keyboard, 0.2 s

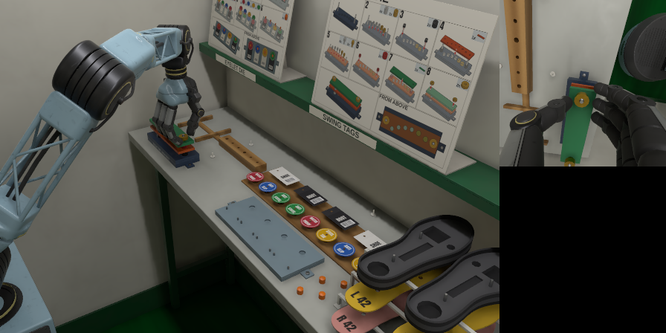R -208 681 1363, 1 100 0, -78 1 -63, 35, tips 0 -30 176, 30 28 178, 0 28 178, -30 28 178. Base. Camera 783, 0 51 86, 100 1 0

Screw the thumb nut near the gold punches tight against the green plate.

> x4 thumb 0 4 0 index 0 -3 0 middle 0 -3 0 ring 0 -3 0
